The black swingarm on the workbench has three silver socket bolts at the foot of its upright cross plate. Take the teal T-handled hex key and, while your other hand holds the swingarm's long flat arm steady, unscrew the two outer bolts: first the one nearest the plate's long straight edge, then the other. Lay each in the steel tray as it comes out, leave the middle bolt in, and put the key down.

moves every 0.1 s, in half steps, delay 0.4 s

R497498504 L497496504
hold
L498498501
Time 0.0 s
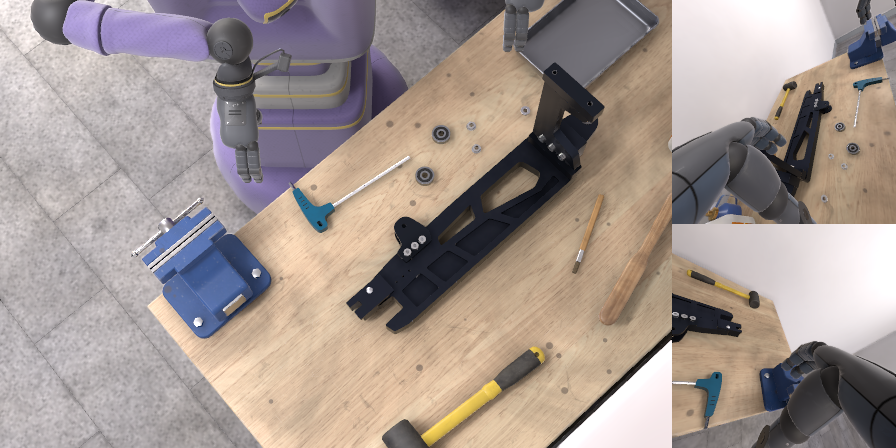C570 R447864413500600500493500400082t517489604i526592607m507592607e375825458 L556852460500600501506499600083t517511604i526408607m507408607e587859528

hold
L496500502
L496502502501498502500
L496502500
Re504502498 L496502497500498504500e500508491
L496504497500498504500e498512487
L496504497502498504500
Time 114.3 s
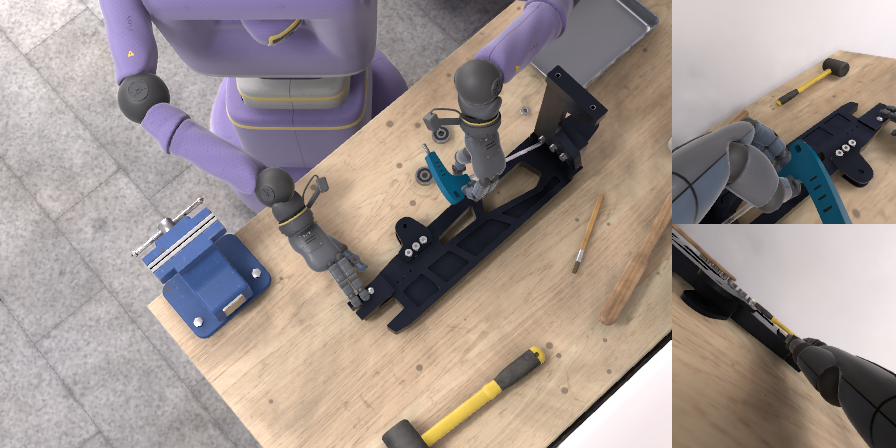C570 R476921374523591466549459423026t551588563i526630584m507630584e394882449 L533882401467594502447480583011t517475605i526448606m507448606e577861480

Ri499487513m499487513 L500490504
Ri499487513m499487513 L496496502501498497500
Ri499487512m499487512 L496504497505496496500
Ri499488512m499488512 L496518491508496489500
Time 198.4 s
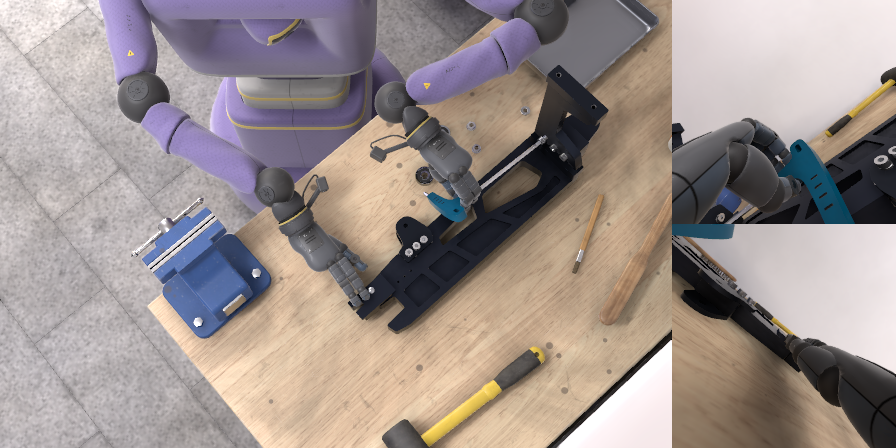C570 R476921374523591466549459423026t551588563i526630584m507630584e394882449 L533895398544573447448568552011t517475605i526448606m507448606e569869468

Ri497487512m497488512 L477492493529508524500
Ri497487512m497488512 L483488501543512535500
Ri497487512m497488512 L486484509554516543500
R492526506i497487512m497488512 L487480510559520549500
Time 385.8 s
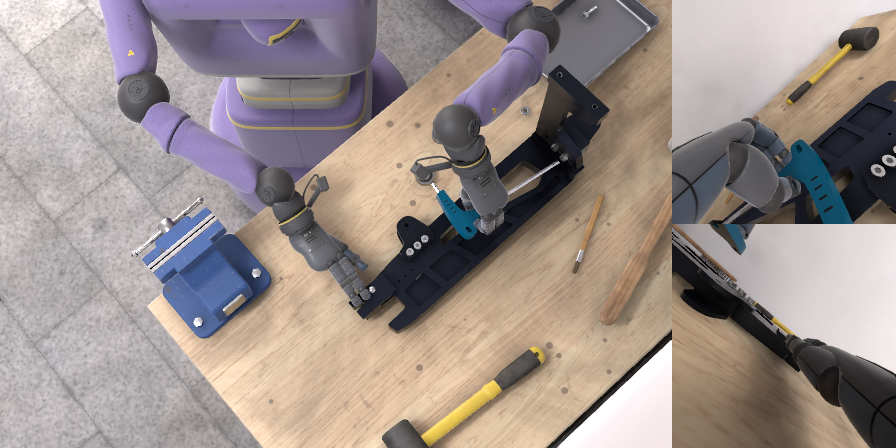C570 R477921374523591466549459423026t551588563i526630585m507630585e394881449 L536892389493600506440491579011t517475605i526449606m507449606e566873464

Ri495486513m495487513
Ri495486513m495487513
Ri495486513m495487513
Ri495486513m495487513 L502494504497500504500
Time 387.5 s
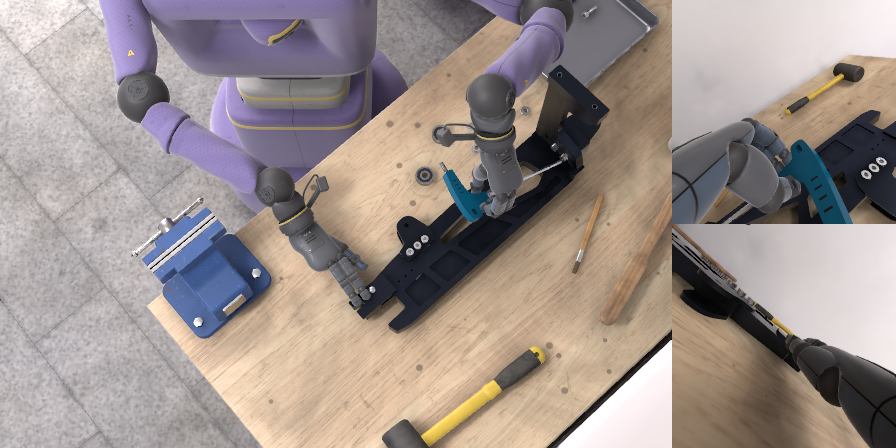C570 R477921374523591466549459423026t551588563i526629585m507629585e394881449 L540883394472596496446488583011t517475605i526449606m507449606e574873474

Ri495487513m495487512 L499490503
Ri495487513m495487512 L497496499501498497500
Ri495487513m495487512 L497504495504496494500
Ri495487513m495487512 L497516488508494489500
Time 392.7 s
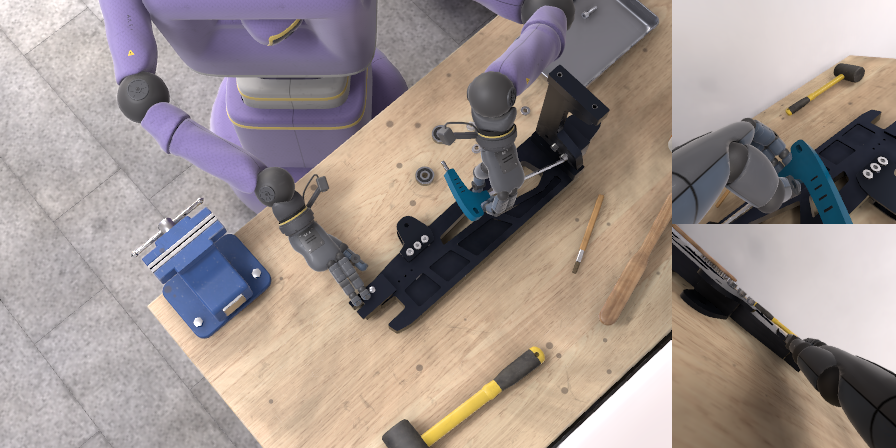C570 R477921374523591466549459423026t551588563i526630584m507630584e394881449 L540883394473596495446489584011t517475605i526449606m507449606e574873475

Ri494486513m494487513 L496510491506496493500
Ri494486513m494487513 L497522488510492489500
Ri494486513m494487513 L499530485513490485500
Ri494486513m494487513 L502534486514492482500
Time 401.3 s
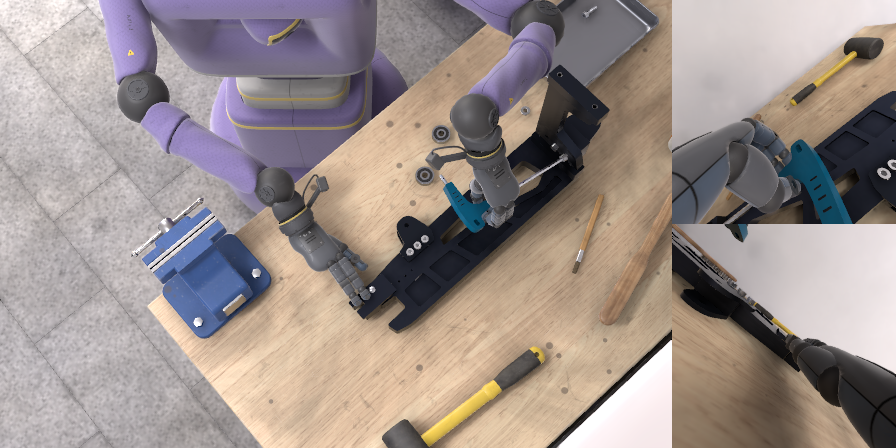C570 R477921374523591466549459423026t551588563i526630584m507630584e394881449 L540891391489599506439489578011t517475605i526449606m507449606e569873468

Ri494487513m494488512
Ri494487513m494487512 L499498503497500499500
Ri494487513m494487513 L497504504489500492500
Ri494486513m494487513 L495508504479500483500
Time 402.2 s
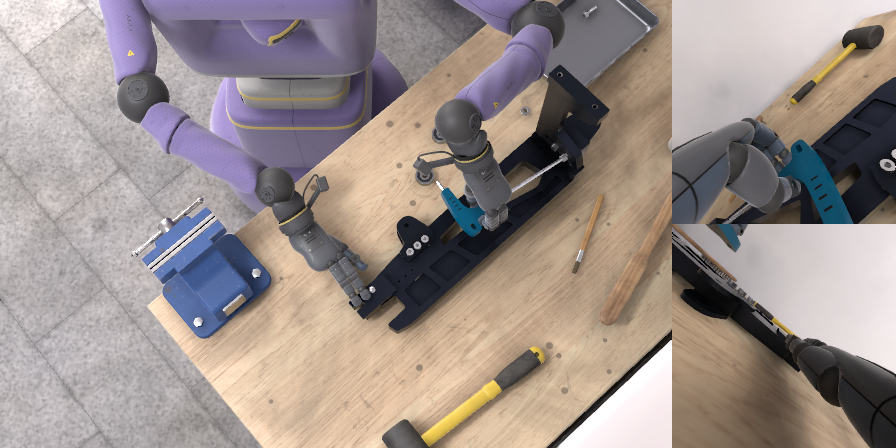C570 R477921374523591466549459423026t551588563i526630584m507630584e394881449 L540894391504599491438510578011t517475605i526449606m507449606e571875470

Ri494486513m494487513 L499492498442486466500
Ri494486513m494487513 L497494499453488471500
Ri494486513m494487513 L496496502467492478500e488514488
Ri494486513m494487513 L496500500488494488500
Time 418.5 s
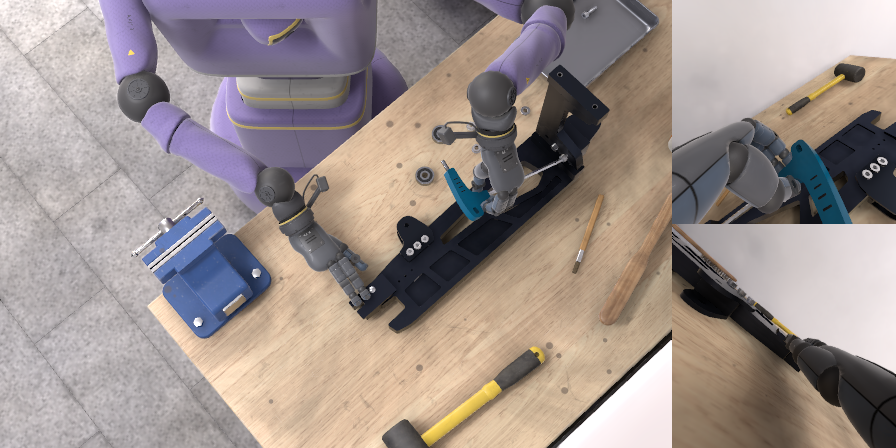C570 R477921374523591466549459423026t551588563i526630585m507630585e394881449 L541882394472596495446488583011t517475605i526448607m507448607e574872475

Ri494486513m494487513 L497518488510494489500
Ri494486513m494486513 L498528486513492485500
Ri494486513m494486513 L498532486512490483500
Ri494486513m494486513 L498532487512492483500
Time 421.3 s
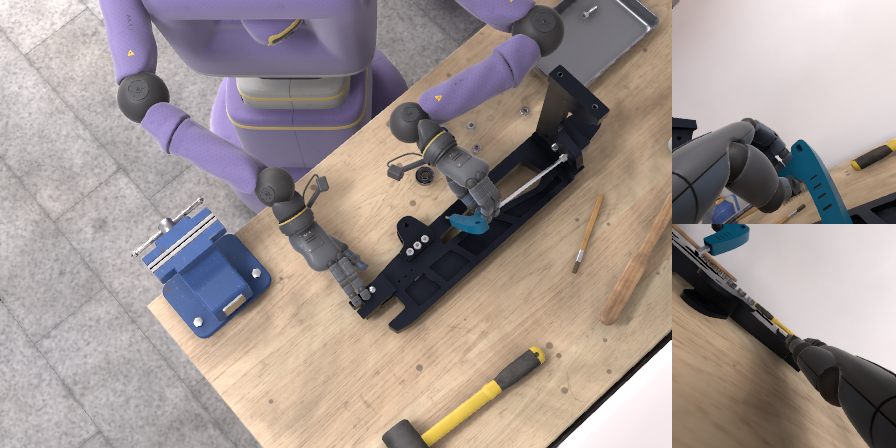C570 R477921374523591466549459423026t551588563i526630584m507630584e394881449 L541891390547559434449579534011t517475605i526448607m507448607e570885472

Ri494486513m494487513 L490492498501502506500
Ri494486513m494487513 L489494501516508515500
Ri494486513m494487512 L486496502536514525500
Ri494486513m494487512 L485496505553518532500
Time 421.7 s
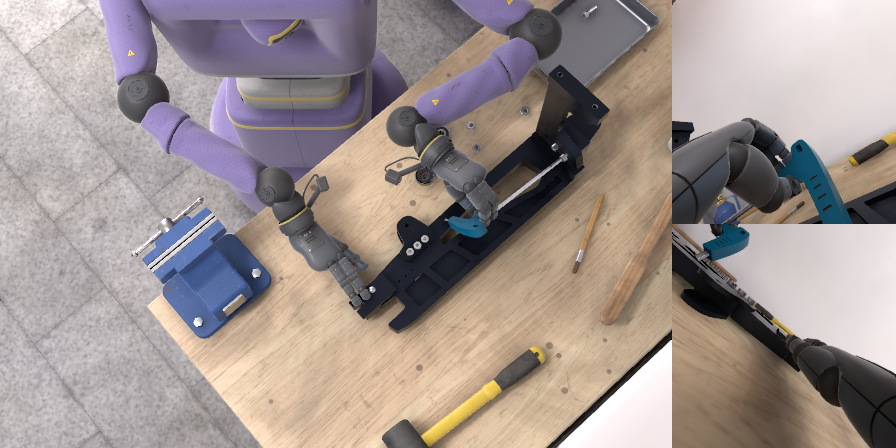C570 R477921374523591466549459423026t551588563i526630584m507630584e394881449 L539892389546563437448577538011t517475605i526448607m507448607e569884470

Ri494486513m494487512 L486496507563522539500
Ri494487513m494487512 L487494510567526543500e504466500
Ri494487513m494487512 L488492512568526545500
Ri494487513m494488512 L493488512559524541500
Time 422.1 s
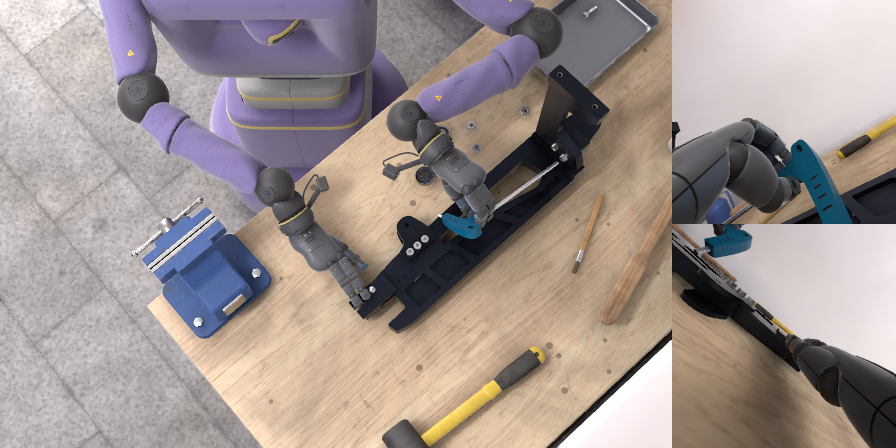C570 R477921374523591466549459423026t551588563i526630585m507630585e394881449 L536892389529582451441556559011t517475605i526448607m507448607e570881471

Ri494487513m494488512 L498490510541518531500
Ri494487513m494487512 L509482509521508525500
Ri494486513m494487513 L520470504501498521500
Ri494486513m494487513 L527464501492492520500
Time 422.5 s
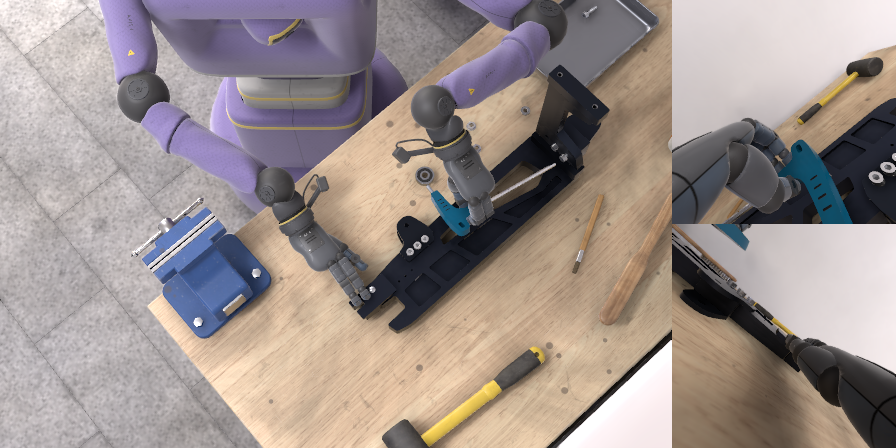C570 R477921374523591466549459423026t551588563i526630585m507630585e394881449 L534892392499599489444509582011t517475605i526448607m507448607e570875470

Ri494486513m494487512 L527466501489490519500
Ri494486513m494487512 L521474501491494513500
Ri494487513m494487512 L510486502
Ri494487513m494488512 L502496504
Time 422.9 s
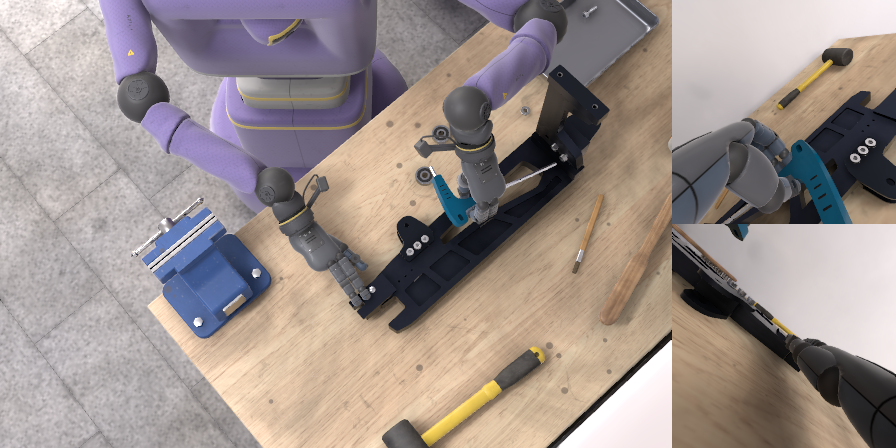C570 R477921374523591466549459423026t551588563i526630585m507630585e394881449 L537886393479598500448489584011t517475605i526448607m507448607e572873472

Ri494487513m494488512 L500498504
Ri494487513m494487512 L500494504
Ri494486513m494487512 L501492506
Ri494486513m494487512 L501490506
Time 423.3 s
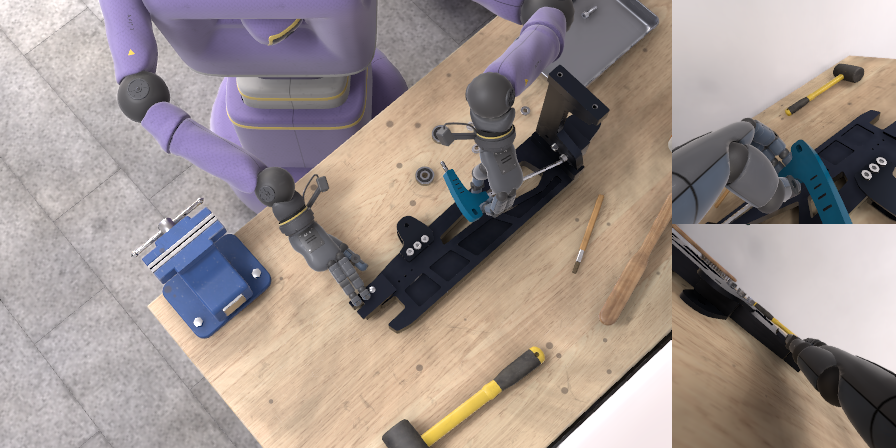C570 R477921374523591466549459423026t551588563i526630585m507630585e394881449 L540883393473596495446489584011t517475605i526448607m507448607e574873474

Ri494487513m494487512 L500488504
Ri494487513m494487512 L499492503502498499500
Ri494487513m494488512 L497500499504498498500
Ri494487513m494487512 L497510493506496493500
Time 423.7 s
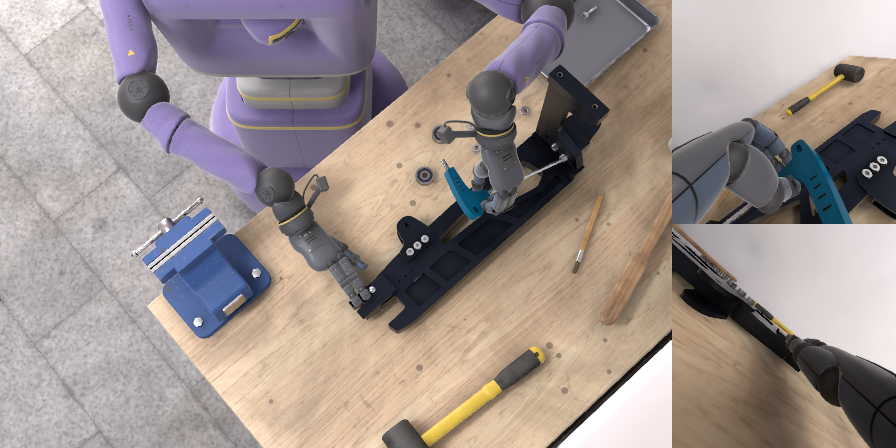C570 R477921374523591466549459423026t551588563i526630585m507630585e394881449 L540882394473596495446489584011t517475605i526448607m507448607e574873475

Ri494487513m494487512 L497520488509492487500
Ri494486513m494487512 L499528485512490483500
Ri494486513m494487512 L501532484514490482500
Ri494487513m494487512 L499532489512494483500
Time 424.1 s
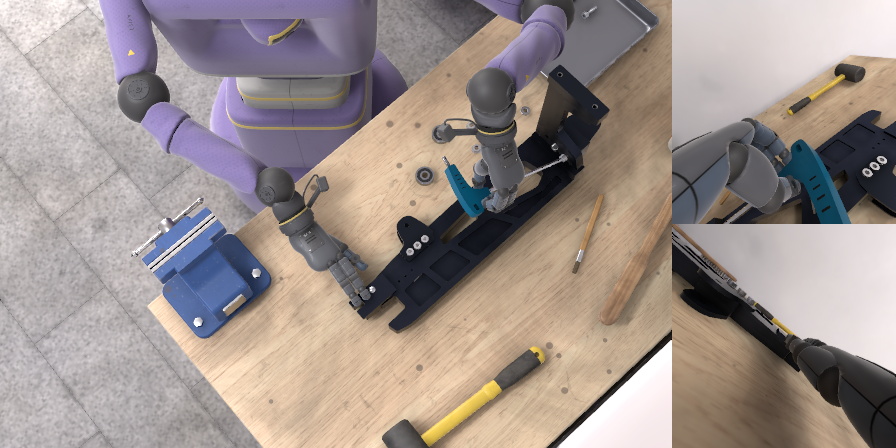C570 R477921374523591466549459423026t551588563i526630584m507630584e394881449 L540882394474596497445488583011t517475605i526448607m507448607e573873473

Ri494487513m494487512 L494530501508500485500
Ri494487513m494487512 L492522506506504488500
Ri494487513m494487512 L496510506
Ri494487513m494487513
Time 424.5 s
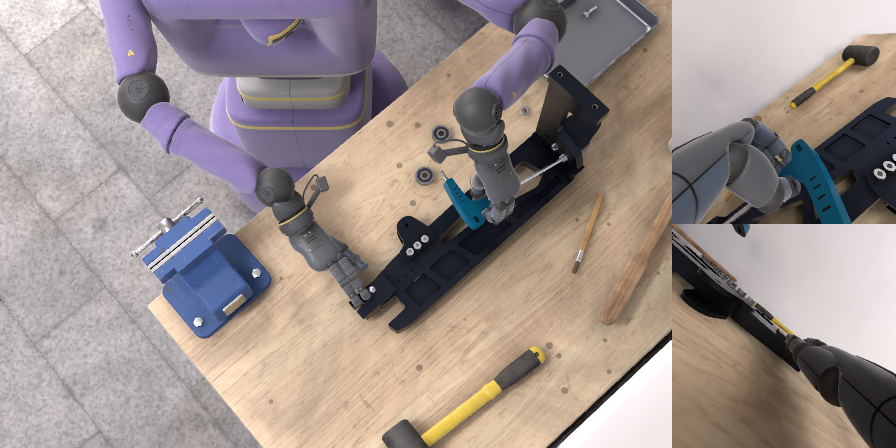C570 R477921374523591466549459423026t551588563i526630585m507630585e394881449 L540889391487599504439488578011t517475605i526448607m507448607e569874468

Ri494487513m494487513 L501498502
Ri494487513m494487513
Ri494486513m494487513 L499502503493500494500
Ri494486513m494487513 L495508504482500486500
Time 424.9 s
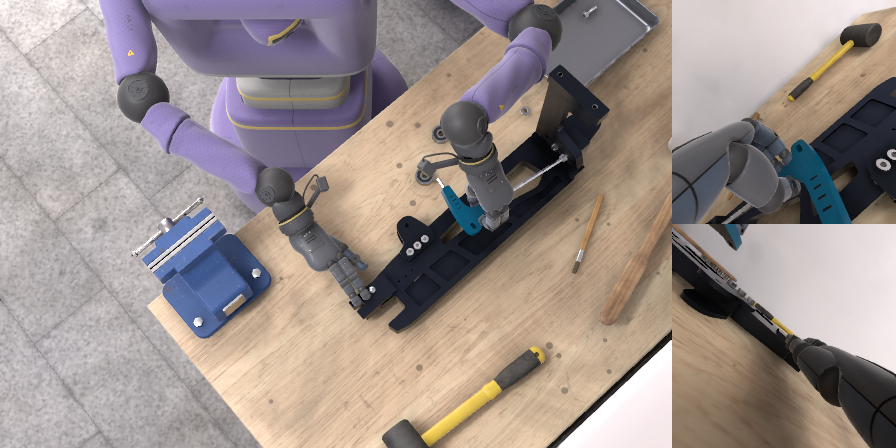C570 R477921374523591466549459423026t551588563i526630584m507630584e394881449 L539892391492599507440489579011t517475605i526448607m507448607e568874467

Ri494486513m494487513 L496506506466496476500t505464482i500525484m500517491e517506523
Ri494486513m494487513 L498496505450492469500
Ri494486513m494487513 L500490504439488465500
Ri494486513m494487513 L501490502434486463500
Ri494486513m494487513 L500492500435484462500
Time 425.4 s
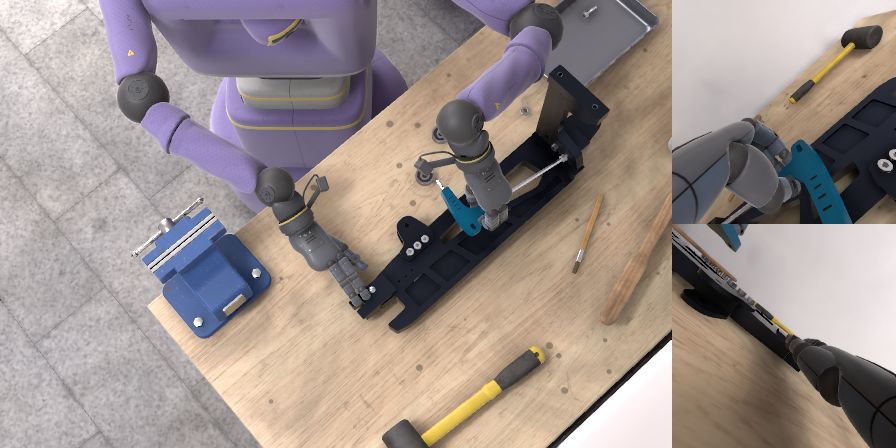C570 R477921374523591466549459423026t551588563i526630585m507630585e394881449 L539893391498600498439501579011t517475605i526448606m507448607e570875470

Ri494486513m494487512 L500494500438484463500
Ri494486513m494487512 L498494501447486468500
Ri494486513m494487512 L496496502462490476500
Ri494487513m494487512 L498498501480494485500e491508491
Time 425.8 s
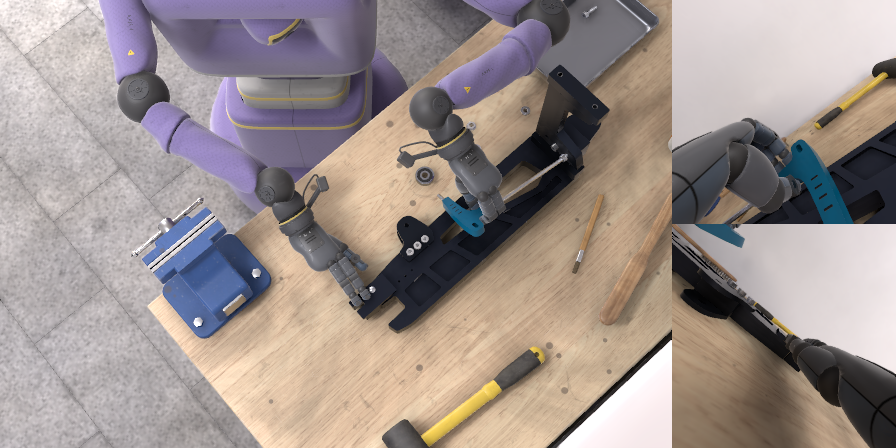C570 R477921374523591466549459423026t551588563i526630585m507630585e394881449 L540892391525586456439550562011t517475605i526449606m507449606e572880474

Ri494487513m494487512 L496504497501498493500
Ri494487513m494488512 L494504496511498499500
Ri494487513m494487512 L491502495508500503500
Ri494487513m494487512 L491498495
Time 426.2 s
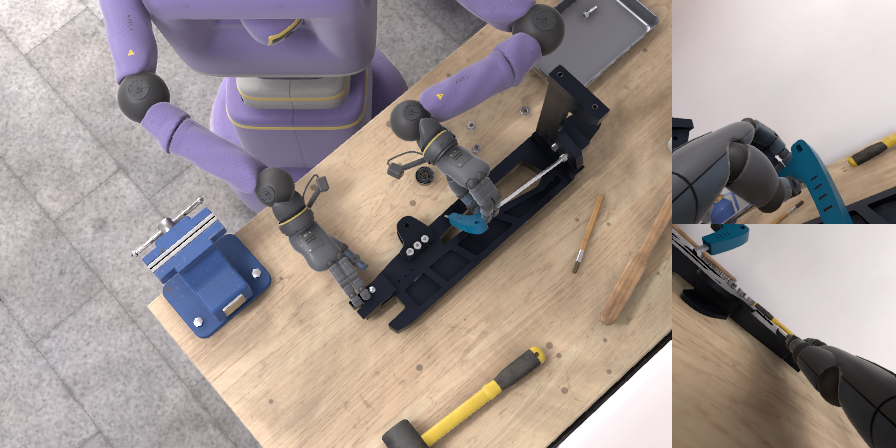C570 R477921374523591466549459423026t551588563i526629585m507629585e394881449 L541891390545560434448578535011t517475605i526449606m507449606e571884472

Ri494487513m494487512 L492492497499500503500
Ri494486513m494487512 L490492498508504507500
Ri494486513m494487512 L486496498526510518500
Ri494487513m494487512 L482498500542516529500
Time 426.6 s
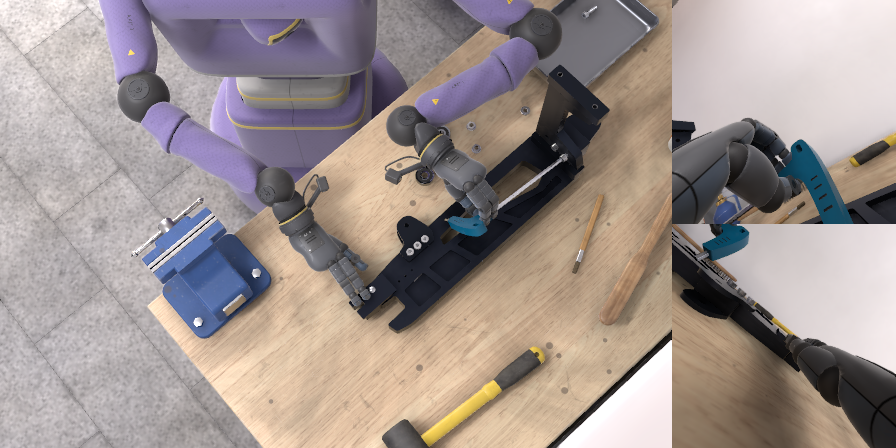C570 R477921374523591466549459423026t551588563i526630585m507630585e394881449 L540892389546563437448576538011t517475605i526449606m507449606e569884471

Ri494487513m494488512 L482496504555522536500
Ri494487513m494488512 L484494508564524541500e506466499
Ri494487513m494487512 L485492510569526543500e498466490
Ri494486513m494487513 L485492510567526543500e489474481
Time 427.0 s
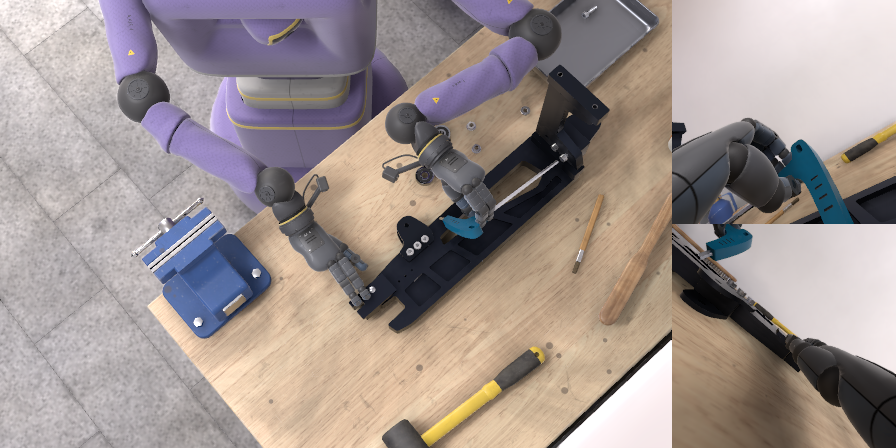C570 R477921374523591466549459423026t551588563i526630585m507629585e394881449 L537892389533578447442562554011t517475605i526449606m507449606e570882470

Ri494486513m494487513 L488492508555522536500e487482482
Ri494486513m494487513 L493494508536514525500
Ri494486513m494487513 L496496506519508513500
Ri494486513m494487512
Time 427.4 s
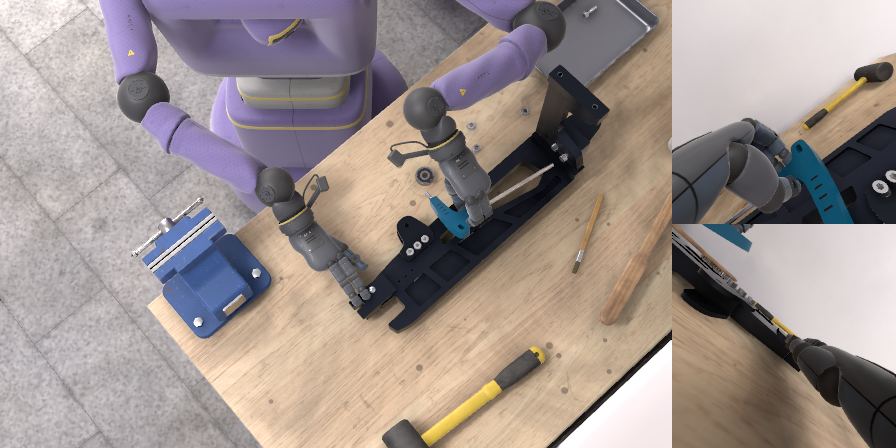C570 R477921374523591466549459423026t551588563i526630584m507630584e394881449 L533892391500599488444510582011t517475605i526449606m507449606e570876469

Ri494486513m494487512
Ri494486513m494487512
Ri494487513m494487512 L501496502498498501500
Ri494487513m494488512 L514482502495496509500
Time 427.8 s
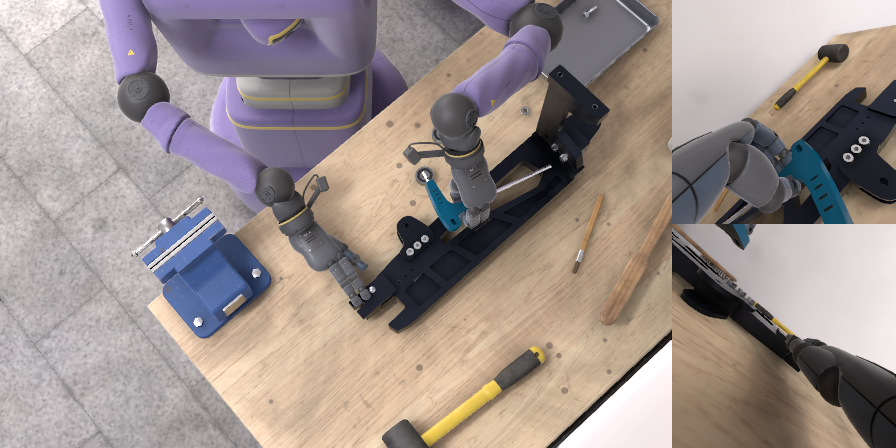C570 R477921374523591466549459423026t551588563i526630585m507630585e394881449 L532891393488599506450489586011t517475605i526449606m507449606e568874467

Ri494487513m494488512 L530464503489492519500
Ri494487513m494487512 L537460504485490520500
Ri494487513m494487513 L533464504487492519500
Ri494487513m494487512 L520476504493496512500
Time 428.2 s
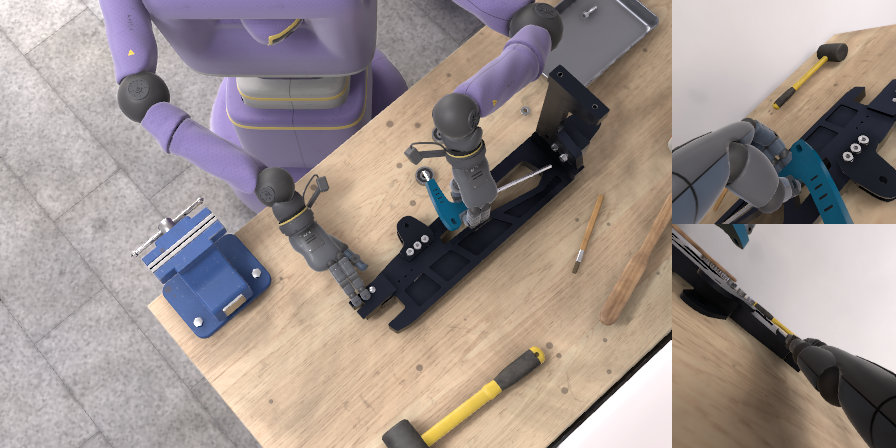C570 R477921374523591466549459423026t551588563i526630584m507630584e394881449 L534889393484599503449489585011t517475605i526449606m507449606e569874468

Ri494486513m494487512 L509488505
Ri494486513m494487512
Ri494487513m494487512 L502496504
Ri494487513m494487512 L501494506
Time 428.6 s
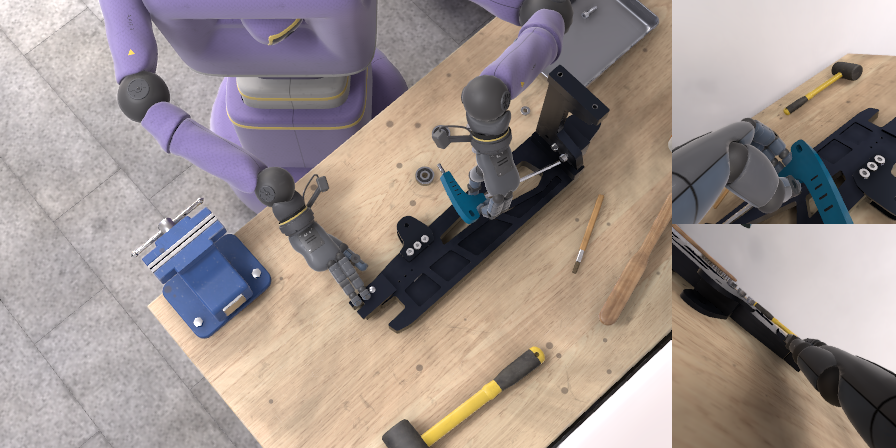C570 R477921374523591466549459423026t551588563i526630585m507630585e394881449 L540883393472596495446489584011t517475605i526449606m507449606e574873474

Ri494487513m494488512 L499490507
Ri494487513m494487512 L498488505
Ri494487513m494487512 L500490504
Ri494486513m494487513 L498496501503498496500
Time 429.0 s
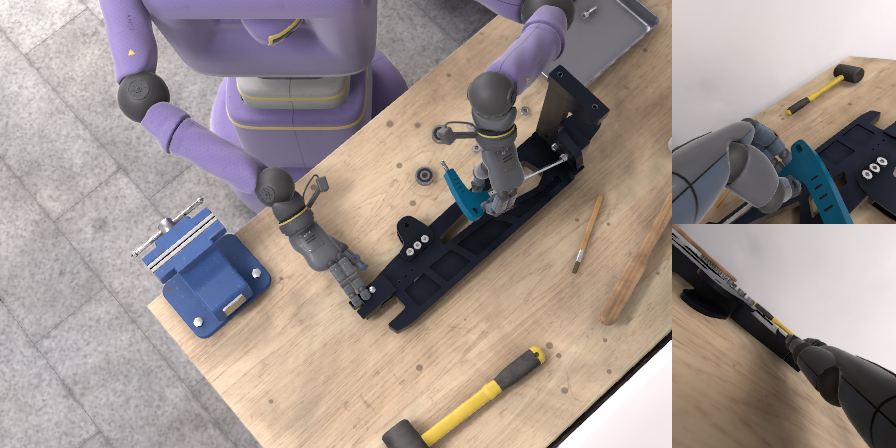C570 R477921374523591466549459423026t551588563i526630585m507630585e394881449 L540882394472596495446489584011t517475605i526449606m507449606e574873475

Ri494486513m494487513 L498502496505496496500
Ri494486513m494487513 L496514491509494491500
Ri494486513m494487513 L498524486511492486500
Ri494486513m494487513 L499532483512490483500
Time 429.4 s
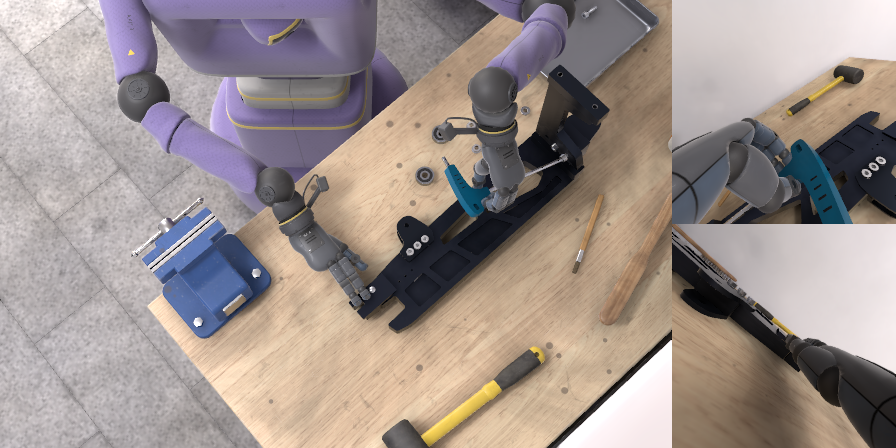C570 R477921374523591466549459423026t551588563i526630584m507630584e394881449 L541881395473596495446489583011t517475605i526449606m507449606e574872475

Ri494486513m494487513 L500534487512492483500
Ri494486513m494487513 L497530495510496484500
Ri494486513m494487513 L493526503508502485500
Ri494486513m494487513 L494518505504504489500
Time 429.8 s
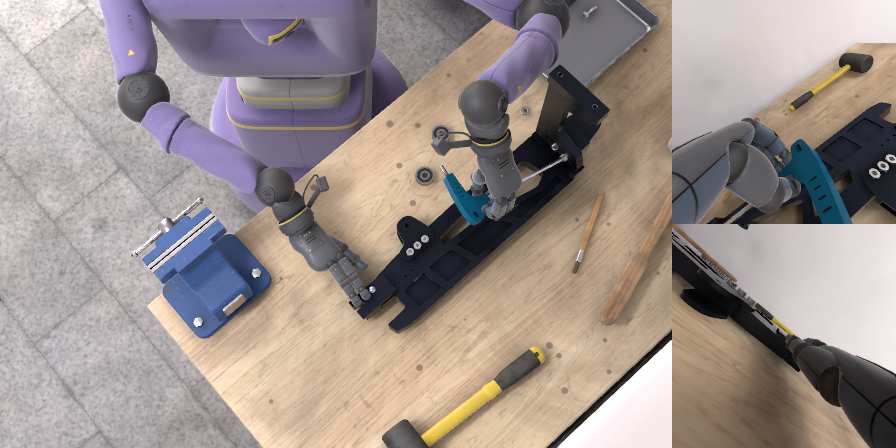C570 R477921374523591466549459423026t551588563i526630584m507630584e394881449 L540887391483599502440488579011t517475605i526449606m507449606e570873470

Ri494486513m494487513
Ri494486513m494487513
Ri494486513m494487513
Ri494486513m494487513 L500498504499500498500
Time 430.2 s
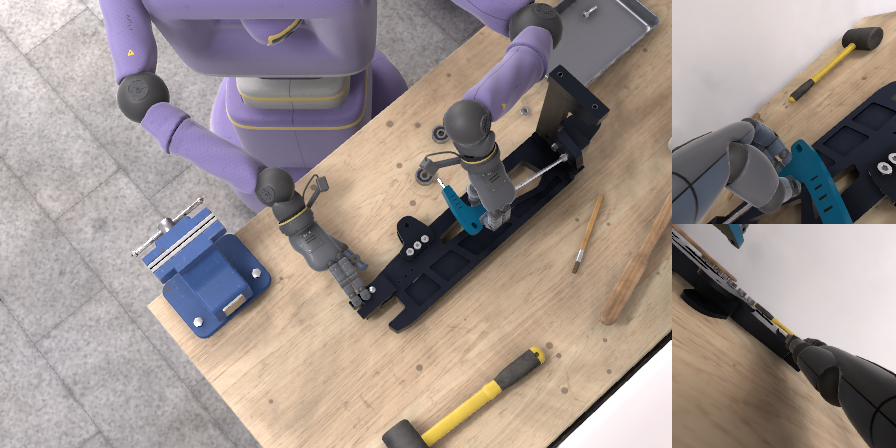C570 R477921374523591466549459423026t551588563i526630584m507630584e394881449 L540892391491599506440490579011t517475605i526449606m507449606e568874467

Ri494486513m494487513 L498502505491500491500
Ri494486513m494487513 L496506506479498483500
Ri494486513m494487513 L496502506459494475500
Ri494486513m494487513 L498494505442490468500
Ri494486513m494487513 L502490504435488462500
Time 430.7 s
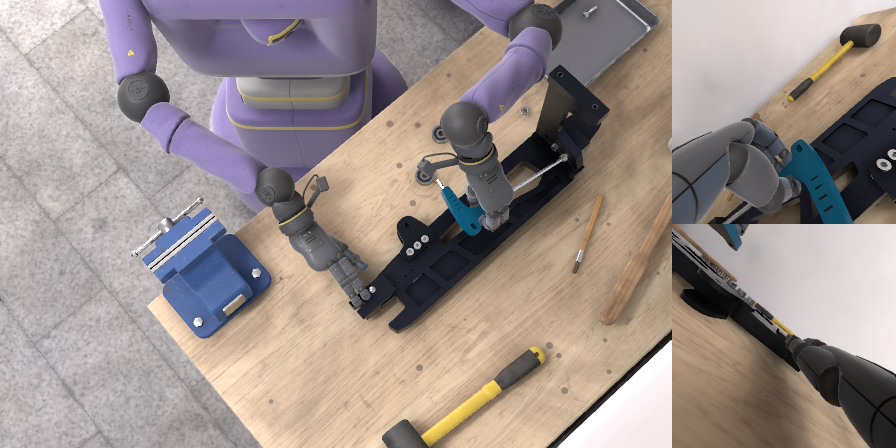C570 R477921374523591466549459423026t551588563i526630585m507630585e394881449 L539892391493600505440492579011t517475605i526449606m507449606e569875468

Ri494486513m494487513 L501492502433486461500e506518513
Ri494486513m494487513 L500494500435484462500
Ri494486513m494487513 L500494500441484464500
Ri494486513m494487513 L498494501455488470500
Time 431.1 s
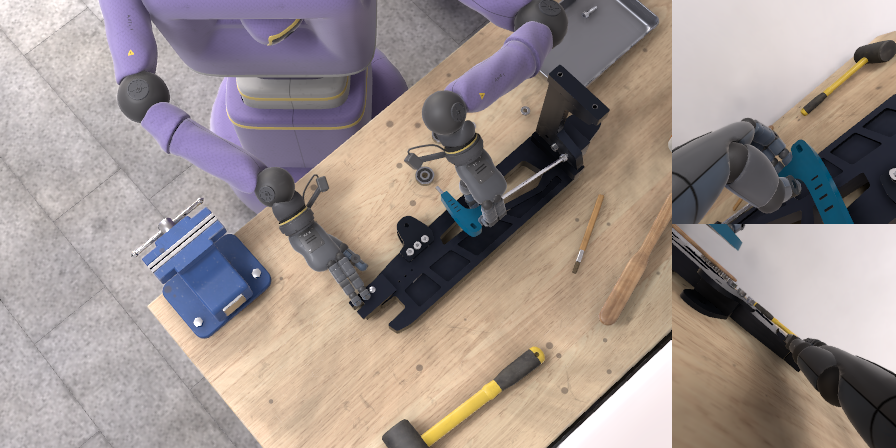C570 R477921374523591466549459423026t551588563i526630585m507630585e394881449 L540893391513595473438529573011t517475605i526449606m507449606e572878473

Ri494486513m494487513 L496496502468492480500
Ri494486513m494487513 L496500500488496488500
Ri494486513m494487513 L496506497507498497500
Ri494486513m494487513 L493506494512500501500
